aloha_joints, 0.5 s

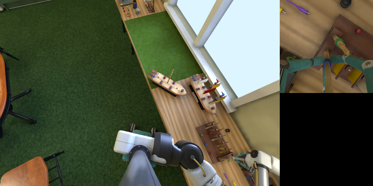R joints 97 134 -115 111 78 -74 -52, 60 -715 139, 0 0 -100, 85 53 0, 11, tips 0 -10 200, 11 7 201, -11 7 201. Torso joints 475. Base. Camera 26 -1 1194, 35 8 -93, 21 -98 -1
[1.690, 2.335, -2.001, 1.933, 1.361, -1.283, -0.907, 0.07, 0.000, -0.010, 0.200, 0.011, 0.007, 0.201, -0.011, 0.007, 0.201, 0.475, 0.000, 0.000, 0.000]

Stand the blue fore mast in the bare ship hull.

[1.638, 2.362, -1.809, 2.012, 1.442, -1.420, -0.898, 0.00, 0.000, -0.002, 0.197, 0.002, 0.002, 0.198, -0.003, 0.002, 0.198, 0.474, 0.000, 0.000, 0.000]
